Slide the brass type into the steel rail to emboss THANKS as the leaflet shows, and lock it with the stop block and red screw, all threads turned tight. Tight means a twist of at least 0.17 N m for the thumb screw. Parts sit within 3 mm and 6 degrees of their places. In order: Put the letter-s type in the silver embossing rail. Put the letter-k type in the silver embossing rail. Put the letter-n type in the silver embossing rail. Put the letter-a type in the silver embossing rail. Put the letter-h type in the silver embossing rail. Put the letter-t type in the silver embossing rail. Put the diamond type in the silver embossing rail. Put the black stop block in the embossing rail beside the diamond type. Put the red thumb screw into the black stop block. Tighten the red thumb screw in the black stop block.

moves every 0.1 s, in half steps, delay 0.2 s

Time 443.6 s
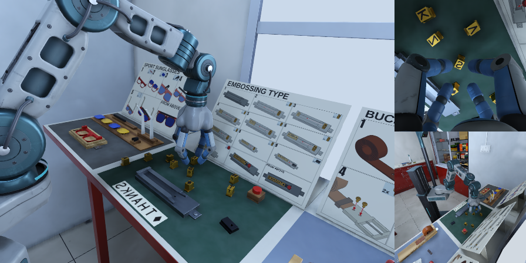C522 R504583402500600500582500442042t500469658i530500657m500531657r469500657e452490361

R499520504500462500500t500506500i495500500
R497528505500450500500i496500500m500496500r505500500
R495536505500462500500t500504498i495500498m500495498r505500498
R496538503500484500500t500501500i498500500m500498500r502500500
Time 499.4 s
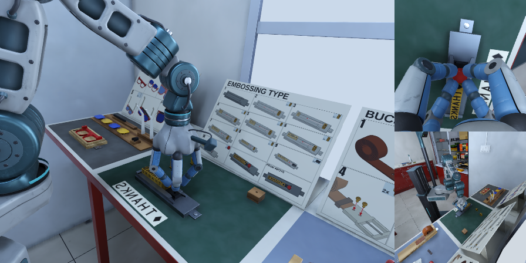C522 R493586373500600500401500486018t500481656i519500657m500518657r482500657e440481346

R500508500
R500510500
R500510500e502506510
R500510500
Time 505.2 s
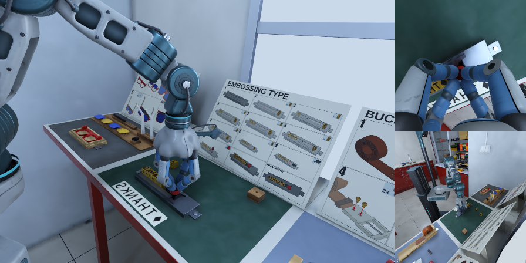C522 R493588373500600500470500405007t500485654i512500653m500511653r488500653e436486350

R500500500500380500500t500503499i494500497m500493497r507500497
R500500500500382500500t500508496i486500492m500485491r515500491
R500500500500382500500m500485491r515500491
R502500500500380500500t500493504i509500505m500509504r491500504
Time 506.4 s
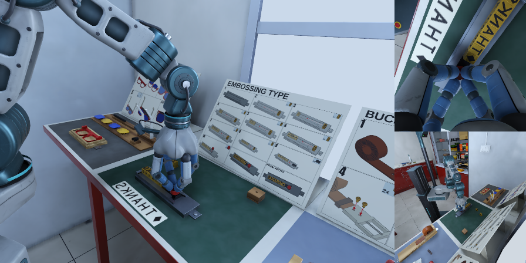C522 R493588373500600500572500569010t500485656i513500656m500514656r486500656e438483349

R500500500500380500500t500498501i503500502m500503502r496500502
R500500500500380500500t500503498i494500497m500494497r505500497
R500500500500382500500t500504499i493500497m500493497r506500498
R498500500500382500500t500508496i487500493m500487493r512500493
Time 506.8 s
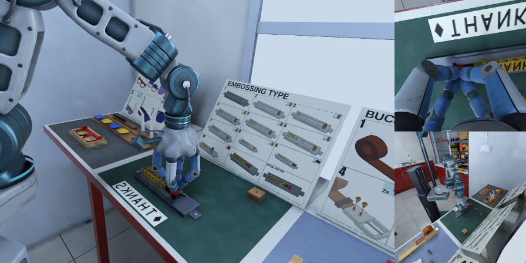C522 R493588372500600500493500600008t500486656i512500656m500513656r487500655e438483348

R500500500498380500500r511500494
R502500500500380500500t500496503i506500503m500505503r495500503
R500500500500382500500m500505502
R500500500500382500500t500497502i505500502m500504502
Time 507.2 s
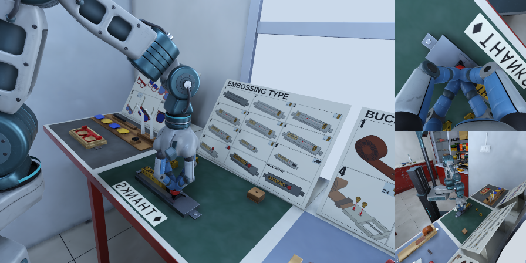C522 R493588373500600500425500567004t500488655i510500655m500511655r490500654e439482348

R500500500500388500500
R500506498500430500500
R500510500500482500500
R500508500500546500500
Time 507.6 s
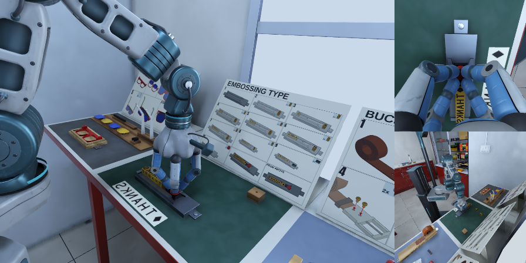C522 R493588373500600500400500492012t500485658i515500657m500515657r485500657e441482347

R500506500500594500500r499500500
R500506500500618500500t500499500
R498506500500624500500
R498506500500624500500
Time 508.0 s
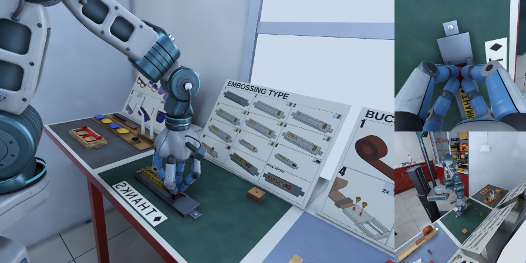C522 R493589372500600500405500531011t500485657i515500657m500515657r485500657e441482347

R500504502500624500500
R500504502500624500500i501500501r499500501
R500506500500624500500
R500506500500622500500
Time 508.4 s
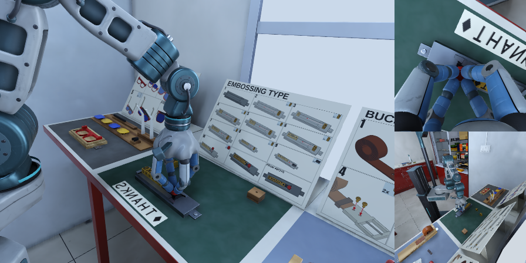C522 R493589372500600500476500597012t500484657i515500657m500515657r485500657e439483348

R500506500500622502500r499500501
R500506502500624502500m500501501
R500506502500624500500
R498506500500624500500i502500501
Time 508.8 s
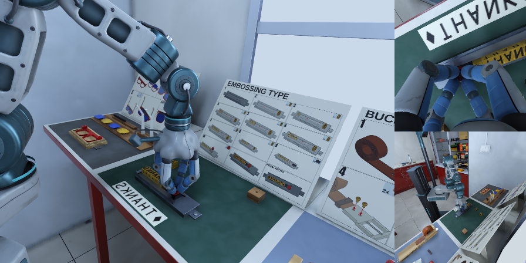C522 R493589372500600500560500580012t500484657i515500657m500515657r485500658e439483349

R498506500500624500500
R500506500500624500500m500502500r499500500
R500506500500624500500t500500501
R500506502500624500500
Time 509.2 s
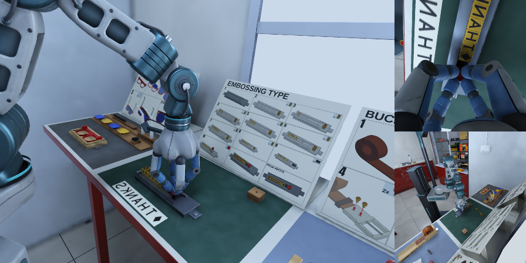C522 R493589372500600500600500503012t500484657i515500657m500515657r484500658e438484349

R500506502500622500500
R500506500500622500500
R500506500502624500500
R500506500502624500500
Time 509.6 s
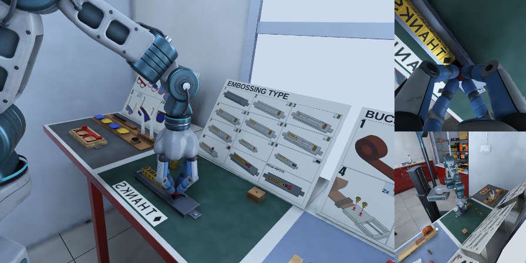C522 R493589372500600499566500425013t500485658i515500658m500517657r484500658e437485350

R500506500500624500500m500500501e495510505
R500506500500624500500t500499500
R498506500500624500500
R500506500500622500500m500499500
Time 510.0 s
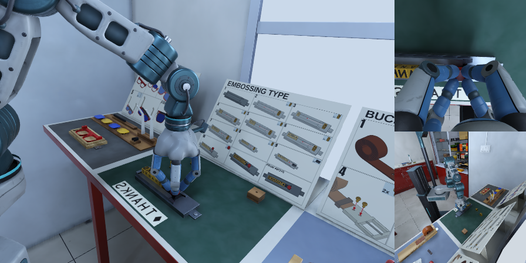C522 R493589372500600500482500402013t500485658i516500658m500517658r484500658e436486350

R500506502500614500500
R500506502500574500500
R500506500500530500500r501500500
Ri501500500m500499499
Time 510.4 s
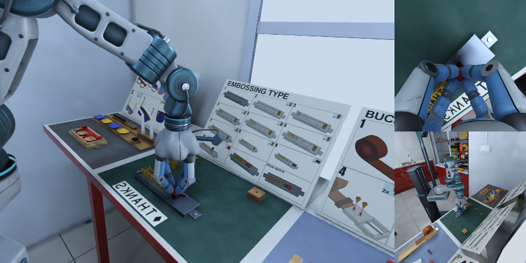C522 R493589372500600500420500439013t500484658i516500658m500516658r484500658e436486350

hold
Rt500496499i505500500m500503499r496500499
R500500500t500495499i506500500
R500494500500494502500t500495500m500503500r495500500
R500494500500452500500t500499500i502500500r498500500
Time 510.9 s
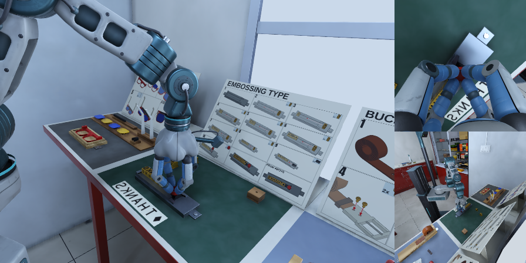C522 R493589372500600500419500441016t500482657i518500657m500517657r483500657e436486350

R500498500500406500500i499500500
R500500502500384500500t500501500r501500500
R500500500500380500500
R500500500500380500500i499500500
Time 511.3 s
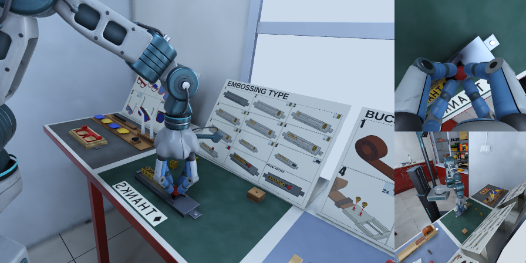C522 R493589373500600500453500412021t500480657i521500657m500519657r480500657e436486350

R500500500500380500500
R500500500500380500500
R500500500500378500500
R500500500500378500500
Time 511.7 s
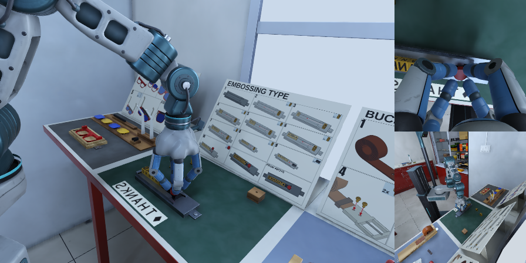C522 R493589373500600500539500408020t500480657i520500657m500520657r480500657e437485350

R500500500500380500500
R500500500500380500500
R500500500500380500500t500504500i496500500m500496500r504500500
R500500500500380500500e500502500
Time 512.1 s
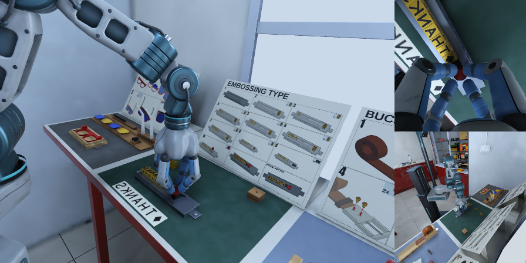C522 R493589373500600500596500472020t500480657i520500657m500520657r480500657e437484350

R500500500500380500500t500501500i497500499m500498499r502500499
R500500500500378500500t500507496i488500494m500488494r511500494
R502500500498378500500t500503499i494500498m500495498r505500498
R500500500498380500500t500508496i487500493m500487493r513500494
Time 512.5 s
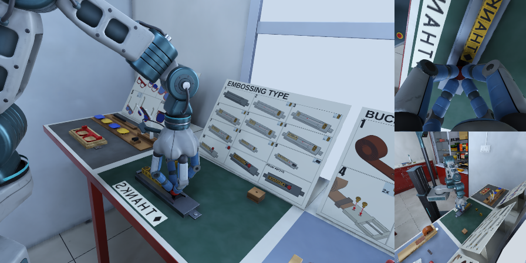C522 R493589373500600500582500557014t500483657i516500657m500516657r484500656e437484349

R498500500500380500500t500508496i487500493m500487493r512500493
R500500500500380500500i487500492m500487492r513500493
R502500500500380500500t500501500i497500498m500496498r503500499
R500500500500380500500t500497502i502500501m500501501r497500502
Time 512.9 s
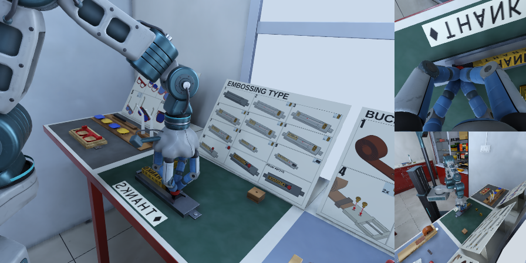C522 R493589373500600500507500600003t500488654i510500654m500511654r490500654e438483349

R498500500500380500500i502500501m500502501r497500501
R500500500500378500500t500496502i505500502m500505502r495500502
R500500500500378500500t500501499i498500499m500498499r503500499
R500500500500380500500t500507497i490500495m500490495r511500495e500500498
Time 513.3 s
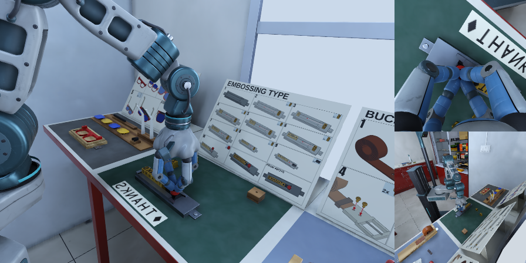C522 R493589373500600500427500568008t500486656i512500655m500513656r487500655e440482347

R500500498500388500500t500511494i483500491m500483491r517500491
R498504500500428500500
R500510500500482500500t500496503i506500503m500505503r494500503
R500510500500546500500i507500503r493500503
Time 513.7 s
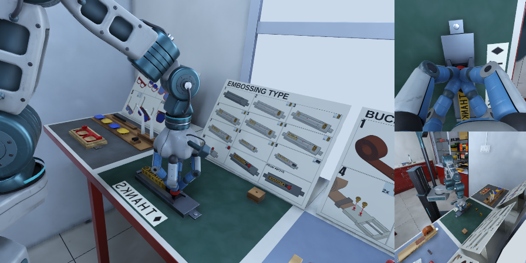C522 R493589373500600500400500492003t500489655i509500654m500511655r491500654e440482347

R500510500500596500500t500495503
R500510500500618500500
R500510498500624502500t500494503i506500503m500501500
R500510498500624502500t500493503
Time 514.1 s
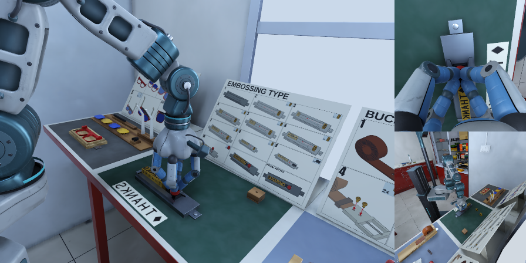C522 R493589373501600500405500532008t500489655i512500655m500515657r485500657e439482348

R498512498500624502500i507500503
R498510500500624502500i508500504
R498510502500624500500t500501500i509500505
R500508502500624500500i510500506
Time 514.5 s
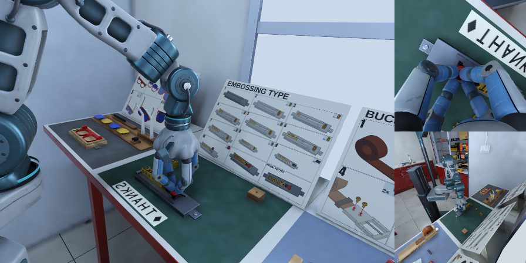C522 R493589372500600500455500589014t500483658i511500654m500516657r484500657e439483348

R500510502500624500500t500502499i511500506
R500510500500622502500i512500506
R498510502500622500500i512500507
R498510502500624500500i513500507
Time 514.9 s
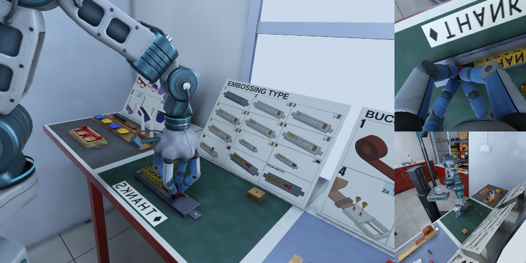C522 R493589372500600500542500591013t500484658i511500655m500516657r484500657e438484349

R500510502500624500500i515500507
R500510500500624500500i516500507
R500510500500624500500i518500508
R500510502500624500500i518500508
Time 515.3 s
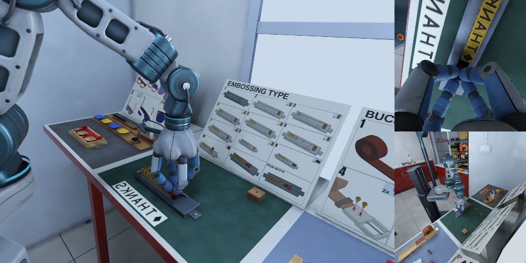C522 R493589372500600500599500514013t500484657i511500655m500516657r484500657e437484349

R500512502498622500500i519500508
R500512502498622502500i520500508
R500512502500624502500i521500508
R500512502500624500500i522500508
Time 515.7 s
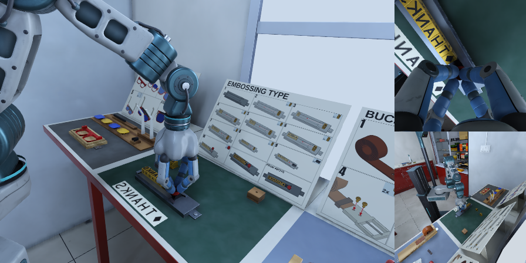C522 R493589372500600500573500432013t500484657i511500656m500516657r484500657e437485350

R500512500500624500500i523500509
R502512500500624500500i524500509
R502512500500624502500
R502514498498624502500i525500508
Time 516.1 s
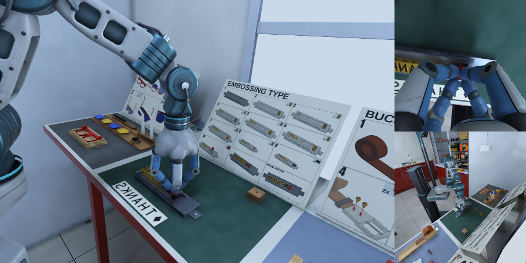C522 R493589373501600501493501400013t500484657i512500656m500516657r484500657e436485350

R502514498498616502500i525500508
R501514496500576502500i525500508
Ri525500508
Ri525500508
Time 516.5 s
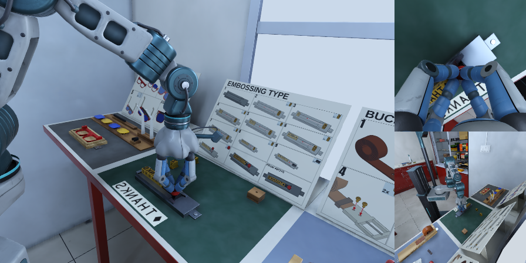C522 R493589373501600500422500437013t500484657i514500657m500516657r484500657e436486350

R499514496i526500508
R499512496t500496500i531500508m500504500r496500500
R501504496i532500508
R501496494500494502500i532500507m500503500r497500500
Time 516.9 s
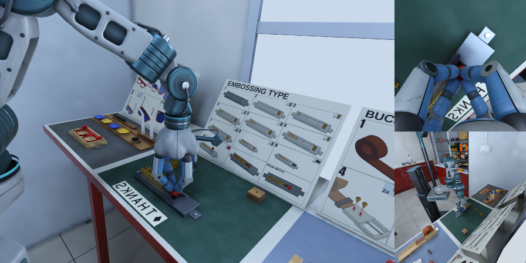C522 R493589373501600500419501441013t500484657i514500657m500516657r484500657e436486350

R502490498500452500500i494500497
R500494500500408500500i480500494
R500500500500384500500i479500494
R500500500500380500500e496500501
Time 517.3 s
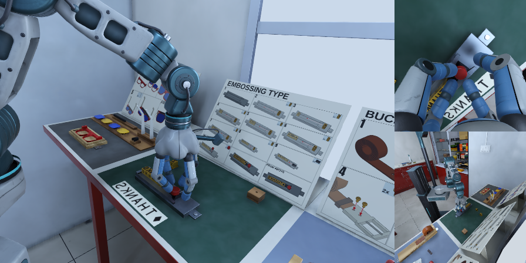C522 R493588372500600500435500424020t500480657i536500662m500520657r480500657e436485350

R498498500500380500500
R498500500500378500500
R502502500500378500500
R500500500500378500500i499500500
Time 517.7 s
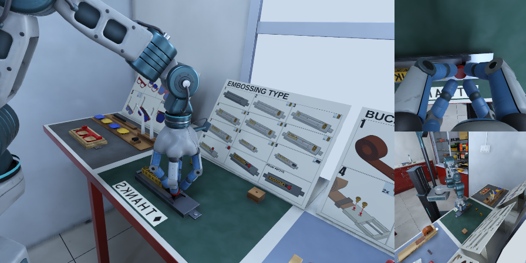C522 R493588373500600500517500401020t500480657i521500658m500520657r480500657e436485350

R500500500500380500500
R502500500500380500500
R500500500500378500500
R500500500500378500500t500504500i496500500m500496500r504500500
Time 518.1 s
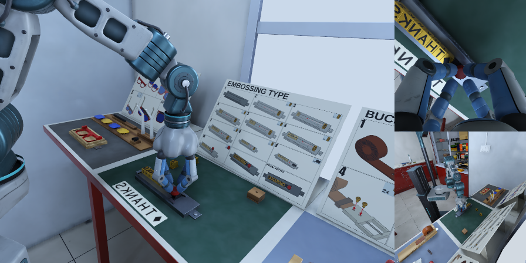C522 R493588372500600500582500442020t500480657i520500657m500520657r480500657e436484350

R500500500500380500500t500505498i493500497m500493497r507500497
R500500500500380500500t500503500i497500500m500497500r503500500
R500500500498378500500t500505498i491500496m500491496r509500496
R500500500498378500500t500500501i501500501m500501501r499500501e502502502
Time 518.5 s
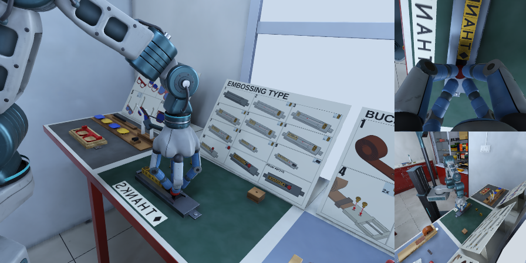C522 R493588372500600500593499538012t500484656i515500656m500515656r485500656e437483349

R500500500500380500500t500505497i492500496m500492496r508500496
R498500500500380500500t500498501i502500501m500502501r498500501
R500500500500380500500i503500502m500503502r497500502
R502500502500378500500
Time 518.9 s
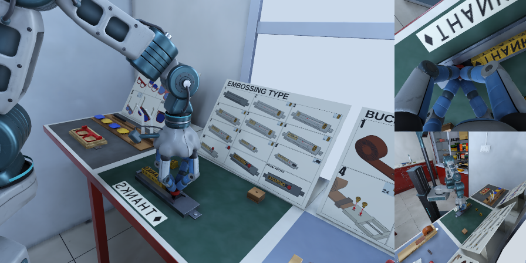C522 R493588372500600500529500596006t500487655i511500655m500512655r488500655e438483348

R500500500500378500500t500499501
R500500500500380500500
R500500500500380500500
R500500500500378500500
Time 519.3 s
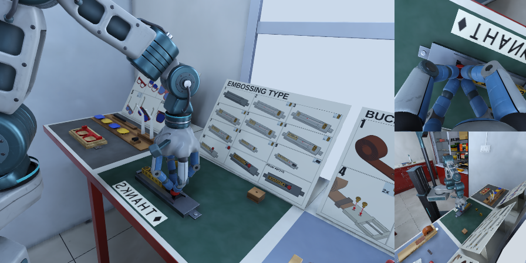C522 R493588373500600500443500582012t500484657i515500657m500515657r485500657e439482347

R500500500500378500500e500498500
R500502500500388500500
R498506500500430498500
R500510500500482498500
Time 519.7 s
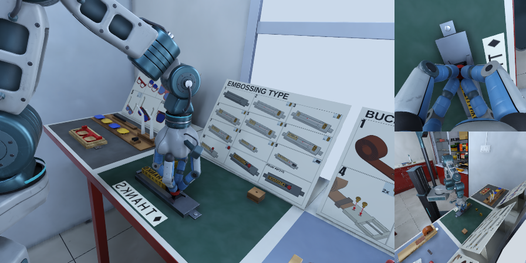C522 R493588373499600500400499508012t500484658i515500657m500515657r485500657e440482347

R500508498500544500500
R500504500500594500500
R500502500500618500500i501500500
R500502500500622500500
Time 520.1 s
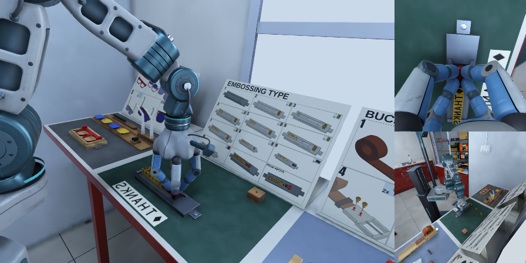C522 R493589372500600500400500501012t500484658i515500657m500515657r485500657e440482347

R500502500500622500500
R500502500500622500500
R498502500500620500500r499500500
R500502500500620500500
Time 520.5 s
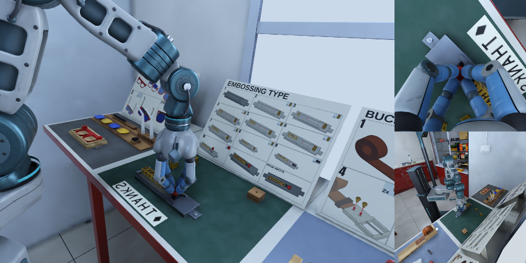C522 R493589372500600500446500584012t500484658i516500657m500515657r485500657e439483348

R500502500500620500500
R500502500500622500500t500501500
R500502500500622500500
R500502500500620500500
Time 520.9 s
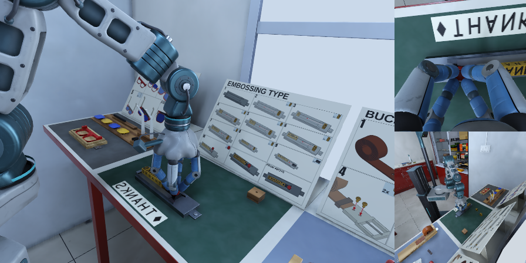C522 R493589372500600500531500595013t500484658i516500657m500516657r484500657e438484349

R500502500500620500500
R500502502502622500500
R500502502502622500500
R500502500500620500500
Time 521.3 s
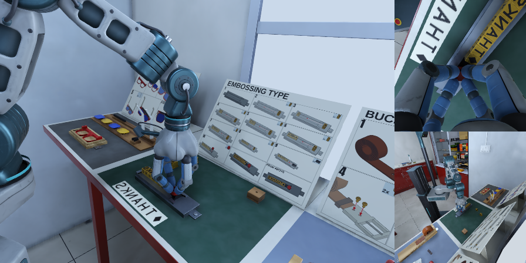C522 R493589372500600499593500536012t500485658i516500657m500516657r484500657e438484350

R500502500500620500500r501500500
R500502500500620500500
R500502500500622500500
R500502500500622500500
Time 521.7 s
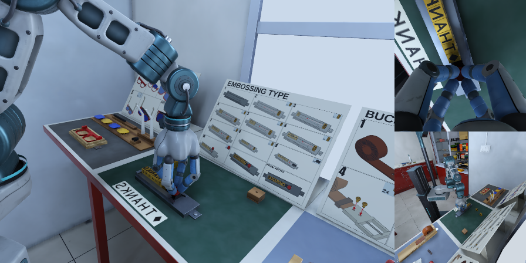C522 R493589373500600500592500460012t500485658i516500657m500516657r484500657e437485350

R500502500500620500500t500499499i499500500
R500502500500620500500r501500500
R500502500500620500500r501500501
R500502500500622500500
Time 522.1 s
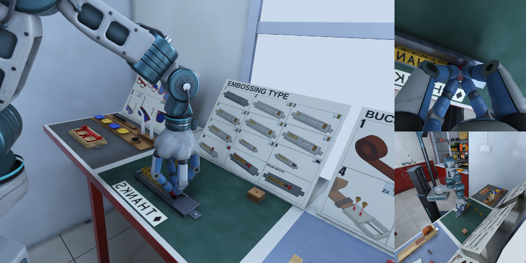C522 R493589372500600500515500401012t500484657i516500657m500516657r484500657e437485350

R498502502500622498500t500501500i496500498m500496498r505500498
R500502502500612498500t500504498i492500496m500492496r508500495
R500502500500570500500m500492496
R500504500500526500500t500504498i493500496m500493496r507500496
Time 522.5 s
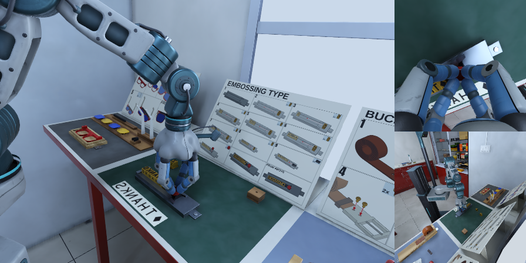C522 R493589372500600500441500419012t500484657i515500657m500515657r485500658e437486350

R500502500500504500500t500498502i504500502m500504502r496500502
Ri505500502r495500502
Ri506500503
Rt500498501r496500502
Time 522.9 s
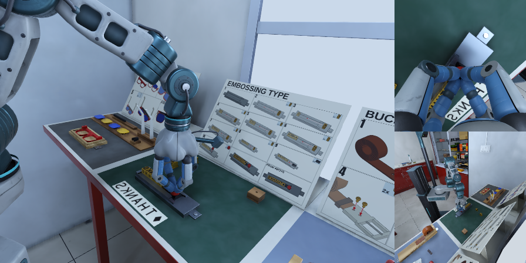C522 R493589372500600500419500442008t500486656i513500656m500513656r488500656e436486350

R500500500500500500500m500503501
Ri502500501r498500501
Rt500499501i499500500m500502501
Ri498500499r501500500
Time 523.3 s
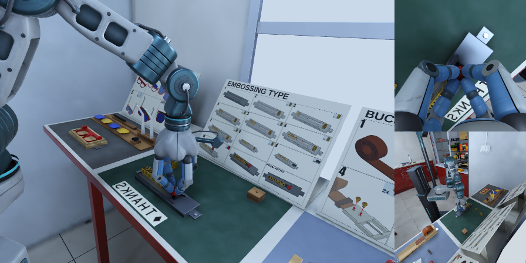C522 R493589372500600500418500442011t500485657i517500658m500515657r484500658e436486350

Rm500499500
Rt500497500i501500499m500501500r499500500
R500496502t500495500i503500500m500503500r496500500
R500488502500498500500t500495500i503500500r496500499
R500488502500464500500t500499500
R500494500500418500500r499500500
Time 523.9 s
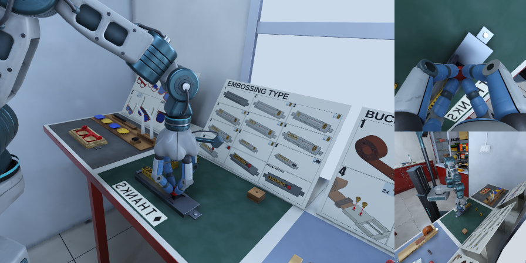C522 R493589373500600500419500442019t500480658i518500658m500518658r482500658e436486350

R500500498500388500500
R500500498500380500500
R500500500500378500500
R500500500500380500500r501500500
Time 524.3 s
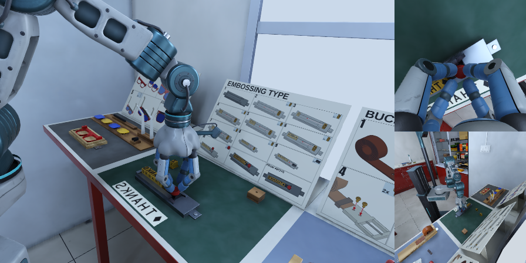C522 R493587373500600500457500410020t500480658i520500658m500519658r480500657e436485350

R500500500500380500500
R500500500500380500500
R500500500500378500500
R500500500500378500500
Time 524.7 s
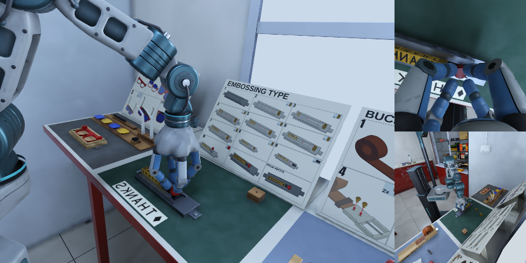C522 R493587373500600500553500415020t500480658i520500658m500519658r481500658e436484349

R500500500500380500500
R500500500500380502500t500503500i497500500m500497500r503500500
R500500500500380502500t500504499i494500498m500494498r505500498
R500500500500380500500t500502500i498500500m500498500r501500500
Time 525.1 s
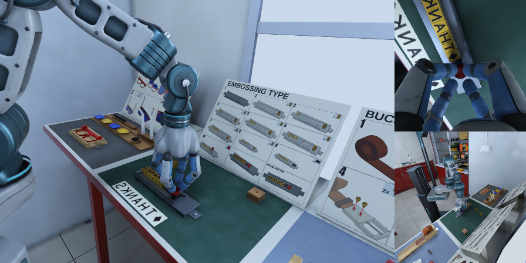C522 R493587373500600500599500488020t500480658i519500658m500519658r481500658e437483349

R500500500500380500500t500505498i493500497m500493497r507500497
R500500500500380500500t500501500i500500501m500500501r500500501
R500500500500378500500t500504498i494500497m500494497r506500497e500500502
R500500500500378500500t500499501i502500501m500502501r498500501
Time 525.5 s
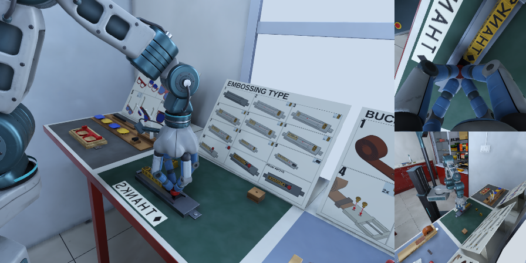C522 R493587373500600500572500569009t500485657i514500656m500514656r486500656e439482348

R500500502500380498500i502500501r498500501
R502500500500380498500
R500500500500380500500
R498500500500380500500
